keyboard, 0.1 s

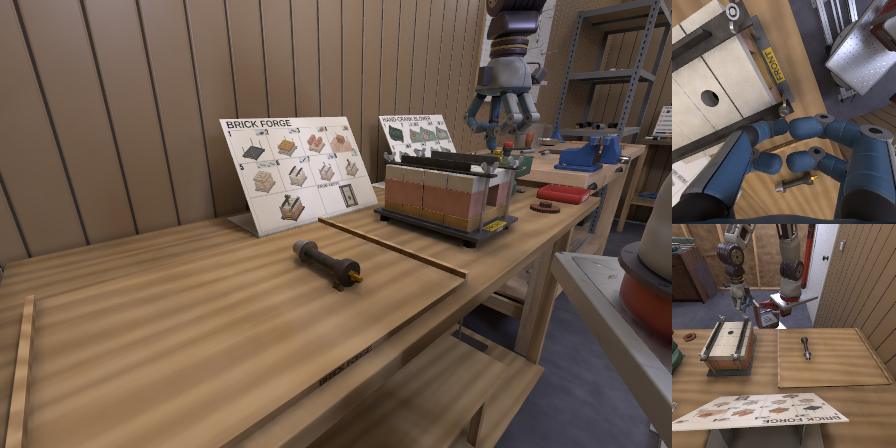R 309 59 629, 0 100 0, 30 0 -95, 0, tips 1 -1 146, 18 13 111, -18 10 110, -18 -11 109. Base. Camera 1096, 0 34 94, 100 1 0

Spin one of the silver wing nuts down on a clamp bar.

> s1 q4 j1
